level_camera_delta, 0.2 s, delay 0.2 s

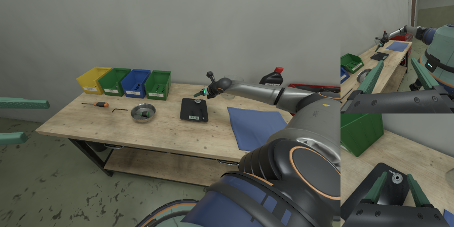R 193 417 617, -22 69 69, 96 1 29, 58. L -264 153 148, 91 28 31, 32 0 -95, 80. Camera 504, 0 69 73, 100 0 0

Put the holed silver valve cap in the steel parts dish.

R498544511500500500500 L500500500
